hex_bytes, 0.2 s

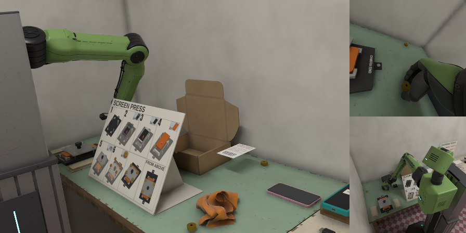R -271 513 1536, 0 100 1, -2 -1 100, 33, tips 14 23 125, 24 71 126, 6 71 126, -10 40 66. Base. Camera 528, -3 26 97, 99 10 0

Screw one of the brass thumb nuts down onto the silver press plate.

800800800800800800BCE8048448038007BC8028007C4804800800800800800800
